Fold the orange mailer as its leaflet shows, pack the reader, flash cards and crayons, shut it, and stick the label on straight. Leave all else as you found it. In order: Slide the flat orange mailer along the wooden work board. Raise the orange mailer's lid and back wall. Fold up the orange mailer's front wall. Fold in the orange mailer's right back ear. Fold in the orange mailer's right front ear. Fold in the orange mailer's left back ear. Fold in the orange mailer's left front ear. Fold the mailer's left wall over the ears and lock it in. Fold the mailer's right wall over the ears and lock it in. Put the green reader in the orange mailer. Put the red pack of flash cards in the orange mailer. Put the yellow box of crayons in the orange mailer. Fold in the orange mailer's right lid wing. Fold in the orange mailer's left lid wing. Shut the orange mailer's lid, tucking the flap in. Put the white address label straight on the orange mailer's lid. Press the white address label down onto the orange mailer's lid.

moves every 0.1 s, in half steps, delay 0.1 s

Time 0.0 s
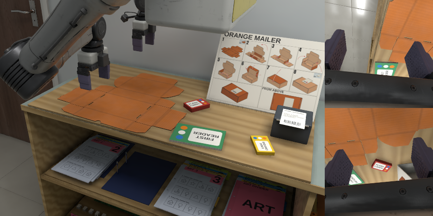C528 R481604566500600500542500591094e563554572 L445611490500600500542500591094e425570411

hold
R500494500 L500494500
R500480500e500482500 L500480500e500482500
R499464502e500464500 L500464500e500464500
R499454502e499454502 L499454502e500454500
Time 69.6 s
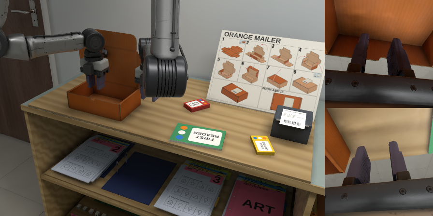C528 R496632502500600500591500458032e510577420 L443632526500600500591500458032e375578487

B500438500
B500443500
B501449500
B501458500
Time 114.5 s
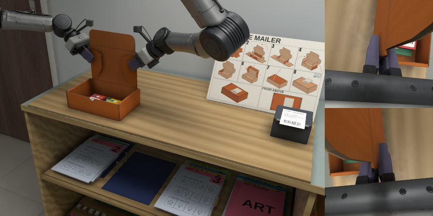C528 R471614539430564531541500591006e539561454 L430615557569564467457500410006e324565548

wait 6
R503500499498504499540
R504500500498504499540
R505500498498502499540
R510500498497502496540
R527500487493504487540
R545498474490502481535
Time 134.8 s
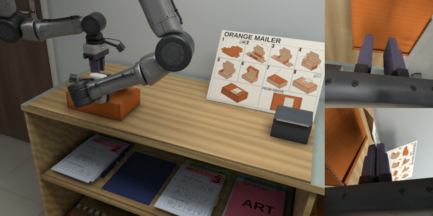C528 R451621516540517590507402516000e502576463 L442621539499600500459500409020e364581550

R458528516e453520516 L548524489
R485538508 L515540497
R496540503 L498548499
R500532500 L497546501
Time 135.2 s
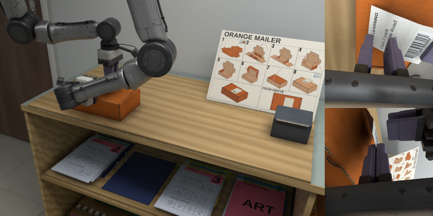C528 R443629519540517590507402516000e494579466 L451628536499600500459500409020e370581547

R500518500 L500540500
L500534500
L500528500
L500524500
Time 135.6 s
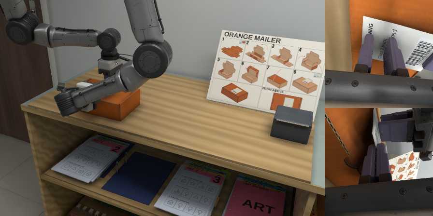C528 R443632519540518590507402516000e493580466 L451636537499600500459500409020e370581546

L500518500
R501498498500500500517
hold
hold
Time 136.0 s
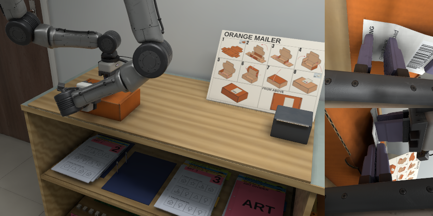C528 R443632519540519590507402517002e493580466 L451636537499600499459499409020e371581546

hold
hold
hold
hold
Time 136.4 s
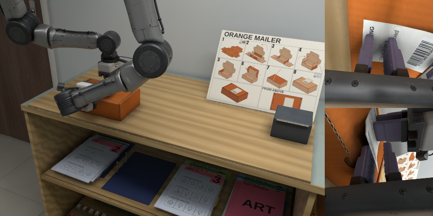C528 R443632519540518590507402517017e493580466 L451636537500600500459500409020e370581546

hold
hold
hold
R503498499
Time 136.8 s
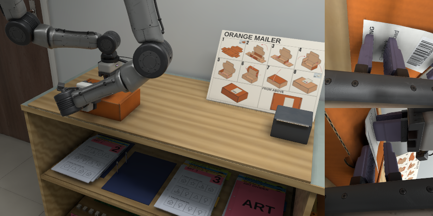C528 R443632519540518590507402516017e493580466 L451636537500600501459501409020e370581546

hold
R503500499
hold
hold
